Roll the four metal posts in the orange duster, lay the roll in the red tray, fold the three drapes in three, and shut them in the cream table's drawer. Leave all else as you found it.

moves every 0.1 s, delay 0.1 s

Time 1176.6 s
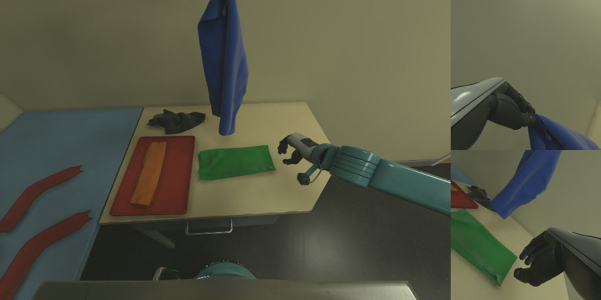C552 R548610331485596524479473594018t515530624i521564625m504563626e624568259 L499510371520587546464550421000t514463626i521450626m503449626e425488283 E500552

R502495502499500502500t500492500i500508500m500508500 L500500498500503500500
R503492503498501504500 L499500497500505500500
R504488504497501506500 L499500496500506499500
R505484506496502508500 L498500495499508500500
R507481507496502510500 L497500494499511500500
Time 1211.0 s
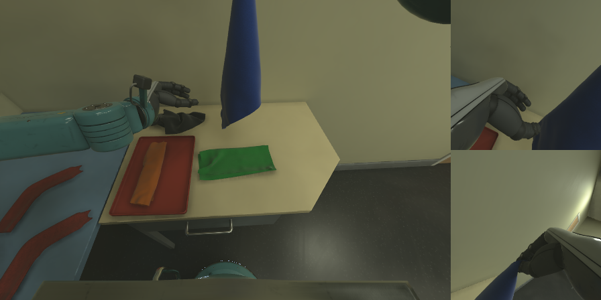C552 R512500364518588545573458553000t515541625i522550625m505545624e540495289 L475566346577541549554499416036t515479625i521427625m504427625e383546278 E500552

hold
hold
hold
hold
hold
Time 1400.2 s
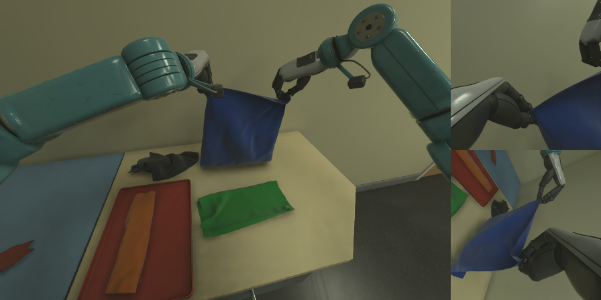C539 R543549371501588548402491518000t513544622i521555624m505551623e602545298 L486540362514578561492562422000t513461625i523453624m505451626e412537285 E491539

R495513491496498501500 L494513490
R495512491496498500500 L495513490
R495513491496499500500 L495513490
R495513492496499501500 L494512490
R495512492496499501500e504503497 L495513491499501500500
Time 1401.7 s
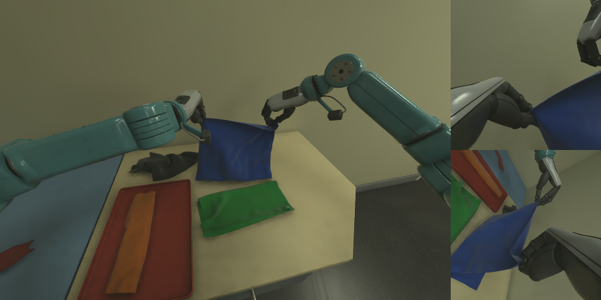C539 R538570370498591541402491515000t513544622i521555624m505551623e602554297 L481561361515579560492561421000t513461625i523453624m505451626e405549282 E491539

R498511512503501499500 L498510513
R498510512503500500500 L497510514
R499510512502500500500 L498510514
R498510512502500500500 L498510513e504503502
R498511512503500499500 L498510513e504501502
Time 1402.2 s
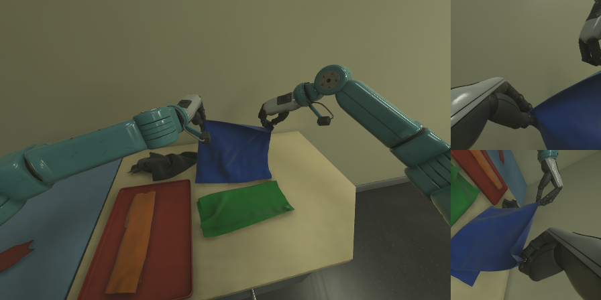C539 R537575377499589545402491515000t513544622i521555624m505551623e599556299 L480566368515579560492561421000t513461625i523453624m505451626e407552282 E491539

R498511512 L498510513
R498511511502501500500 L498511512
R498511511503501500500 L498511512501500500500
R499512511503500499500 L498512512
R499513510503500499500 L498513511502500500500
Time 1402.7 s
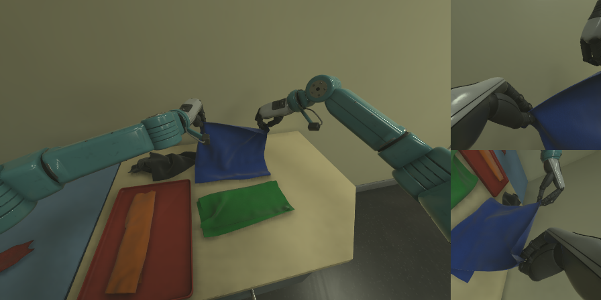C539 R536581383500587549402491515000t513544622i521555624m505551623e596559300 L479572374515578560492562422000t513461625i523453624m505451626e410555283 E491539

R498513509 L498513510
R498513510502500500500 L498514510502500499500
R498513510503500500500 L499513510502500499500
R498514510503501500500 L499514510502500500500
R499513510503501499500 L498513510
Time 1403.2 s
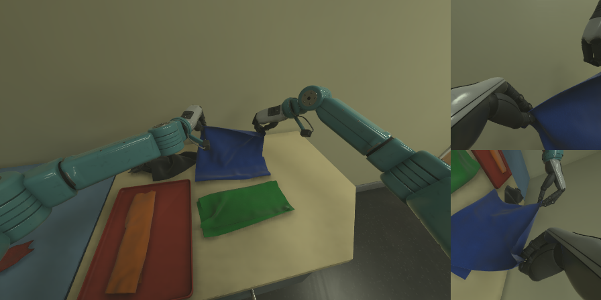C539 R535588388500585552402491515000t513544622i521555624m505551623e592562301 L478579380515576563492564424000t513461625i523453624m505451626e413560283 E491539

R498513510 L498513510502500500500
R498514510502500500500 L498513510e506506501
R499513510503500500500 L498513510e506505501
R499510507 L498510508501500500500e506505501
R499507505502500499500 L499507505e505505500
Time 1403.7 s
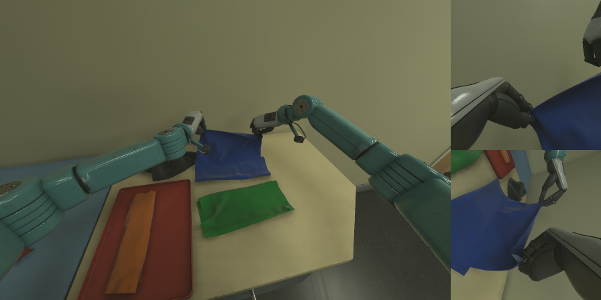C539 R534595393501583556402491515000t513544622i521555624m505551623e588565302 L477586385515575565492566425000t513461625i523453624m505451626e416564284 E491539

R500504503 L500503503501500500500e503503500
R500502501 Le501501500
L500501500
hold
hold
hold
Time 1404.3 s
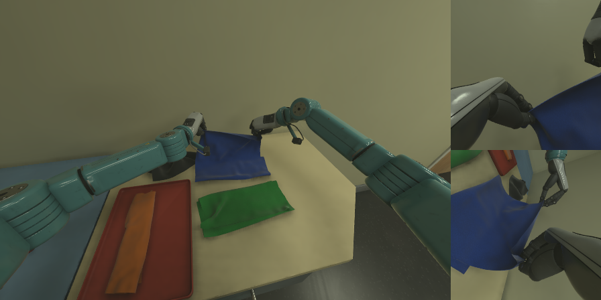C539 R534596394502582557401492515000t513544622i521555624m505551623e587565302 L477587386515574565492566426000t513461625i523453624m505451626e417564284 E491539

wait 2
R499502501 L498502501
R498506502 L497506503
R497510503 L495510505501500499500
R496512503 L495512506
R496513503499500501500 L494513506
R496513503 L495513504
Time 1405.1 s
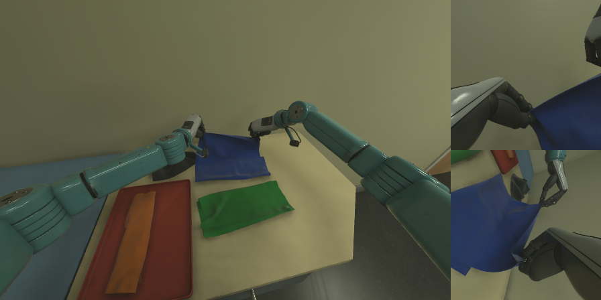C539 R532600395501583556402491515000t513544622i521555624m505551623e584567303 L475591388516574566493567426000t513461625i523453624m505451626e418568283 E491539

R497510500499500500500 L497512499
R498508496498499500500 L498510494499499500500
R500507493 L500509490498499500500
R501506492497498500500 L501509488498500501500e493500497
R501505492497498500500 L501510488498500501500
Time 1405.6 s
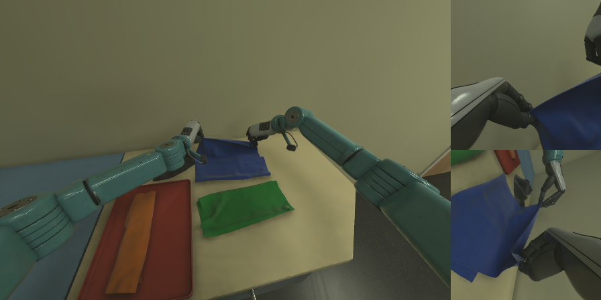C539 R531605394500584554401491514000t513544622i521555624m505551623e584569302 L474597386515575564493566425000t513461625i523453624m505451626e416570281 E491539

R500505493497498501500 L501509488498500500500
R501506492497498501500 L501509487497500500500
R501506492497498500500 L501509487
R501505491497498500500 L501509487498500500500
R500505491496498500500 L501509487498501500500
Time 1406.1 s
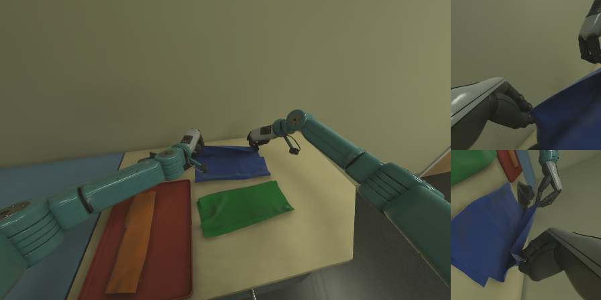C539 R532608389497587549401491510000t513544622i521555624m505551623e586570301 L474602378515577561493563423000t513461625i523453624m505451626e413573279 E491539

R501505490496498500500 L501509487498501501500
R501505489496498500500 L501509487498500500500
R501505488496498500500 L502508487498500500500
R501505488495498500500 L501508487498500500500
R501506488495497500500e506499498 L501508486498500500500e494502497
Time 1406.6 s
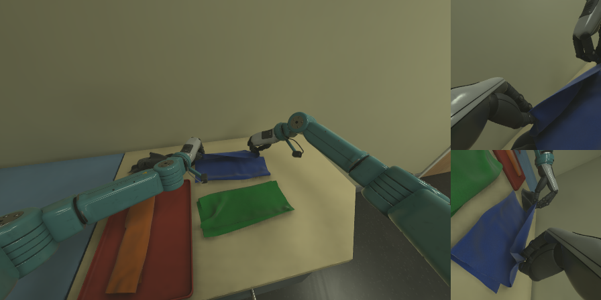C539 R532611383496590543401492508000t513544622i521555624m505551623e588571300 L475607372515579559492560421000t513461625i523453624m505451626e410576276 E491539

R501505488496497500500 L501508486
R502505488496497500500 L502508487499500501500
R502505487495498500500 L501509487498500501500
R501505488495498500500 L501509487498500500500
R501505488495498499500 L501510488498500500500
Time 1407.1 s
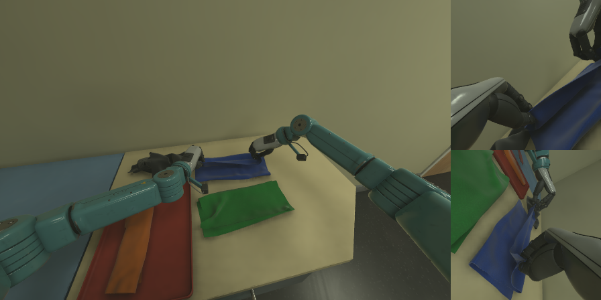C539 R533614376494594534400493503000t513544622i521555624m505551623e591571298 L476612364514581556492558419000t513460625i523453624m505451626e408578274 E491539

R501506488494498499500 L502510489498500500500
R501506489494499499500 L502510489498500500500
R500505491496499499500 L501509491498500500500
R500504493497499500500 L500506494
L500503497
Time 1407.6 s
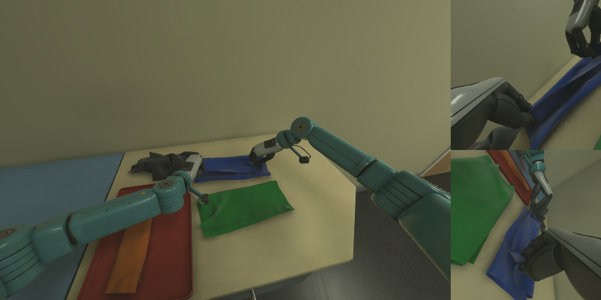C539 R533616370495596527400494502000t513544622i521555624m505551623e592572297 L476616359515583554492555417000t513460625i523453624m505451626e407581271 E491539

L500501499
hold
hold
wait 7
R500501500498499499500 L500501498499499501500
R501502501496498498500 L500501496499497501500
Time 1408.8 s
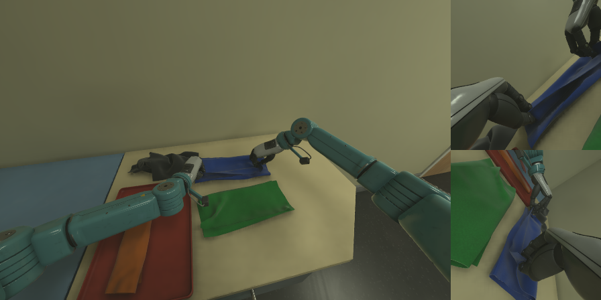C539 R533617370495597525400494501000t513544622i521555624m505551623e591572298 L476616358514583554492555417000t513460625i523453624m505451626e407581271 E491539

R501503502495497498500 L500501496499496501500e502499501
R500503502495497498500 L500501496500497500500e502499501
R500501501496498499500 L500500497500498500500e501500500
R500500500
L501500500
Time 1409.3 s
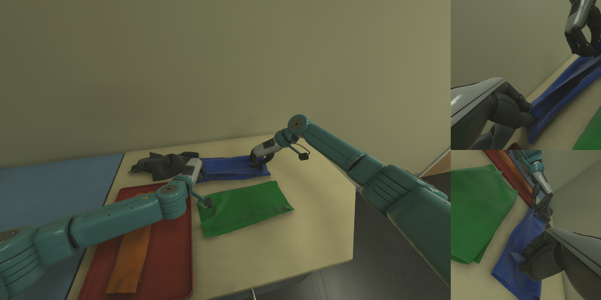C539 R533618370496598517400497497000t513544622i521555624m505551623e586570301 L476617357511584553496554416000t513460625i523453624m505451626e408581272 E491539

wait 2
Rt504511496 Lt504478491i497511495
Rt503504498i499496498m500502500 Lt503486495i498505498m499502498
Rt502492501i500505500m500509501 Lt502500498i499493500m499492499
Rt502485502i500510501m500511501 Lt501508499i498484501m499487500
Rt502484503i500511502m500511502 Lt502510500i498483501m500487500
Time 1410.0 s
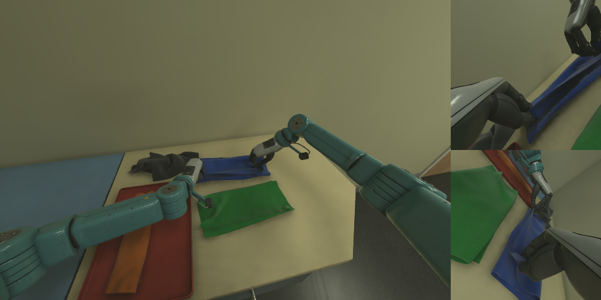C539 R533618370497598517400497497000t514541622i521556624m504556624e586570301 L476617357511584553496554416000t513460624i523450625m504447625e408581272 E491539

Ri500508501 Lt502511501i498485500
Rt500496501i500503500 Lt500505500i499495500m500497500
Lt500501500
hold
Li500501500
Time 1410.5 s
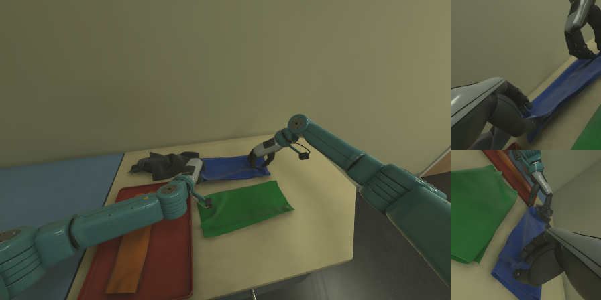C539 R534618370497598517400497497022t515528625i521566625m504565625e586570301 L476617357511584553496554416019t515470624i521436625m504436625e408581272 E491539

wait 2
R500498500 L499499498
R501495499 L498498495
R501492499 L497497492
R502490499 L497496490
R502489499 L497495489
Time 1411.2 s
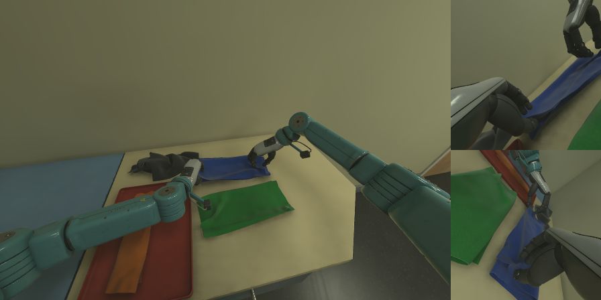C539 R534615370497598517400497497022t515528625i521566625m504565625e587569301 L475616353511584553496554416018t515470624i521436625m504436625e406581270 E491539

R502488499500501501500 L496494489
R503486499500503501500 L495492489499500500500
R504485498500504501500 L494488489498499500500
R505483497499506501500 L492484490496499500500
R506482496498507501500 L492481491495499501500e490484503
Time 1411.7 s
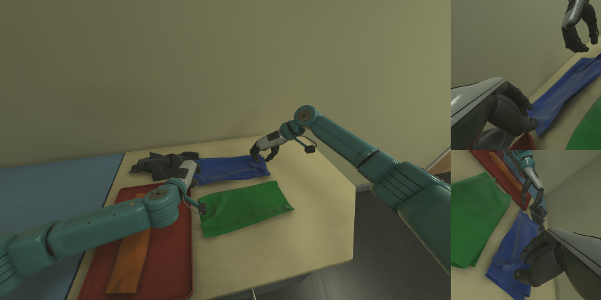C539 R536608369496598517400496504022t515528625i521566625m504565625e592567300 L473610348511585551497552414018t515470624i521436625m504436625e401579268 E491539

R507481496499508502500 L491481491494498501500e490483504
R507482495499508502500 L491481490494498501500e491484503
R507482494499509502500 L490480491494498501500
R508481494499509502500 L489480492495498501500
R509482491498510502500 L486481493495498501500
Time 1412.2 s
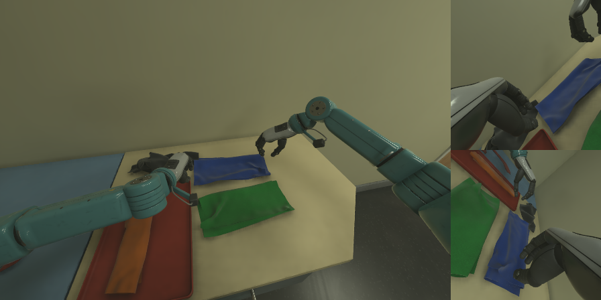C539 R540597366496599516402493519022t515528625i521566625m504565625e600564296 L467600342508590543499543410018t515470624i521436625m504436625e396570269 E491539

R509483488498511503500e521492487 L483482494494497502500
R510483486499512504500 L481482495494496502500
R511482486499512504500 L481482495495497502500
R510483486499512504500 L481482496495497502500
R509483487499512504500 L481482496495497502500
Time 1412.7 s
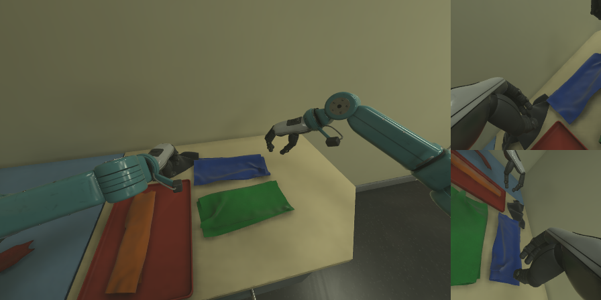C539 R545588359493599515409487540022t515528625i521566625m504565625e611561288 L457591339503594534503534406018t515470624i521436625m504436625e391563268 E491539

R510483486499512504500 L481482495495496502500
R510483486500512504500 L482483495495497502500
R508486489500510503500 L485486497495498502500e493485498
R505490493500507502500 L489490498497498501500
R503496497 L494495499
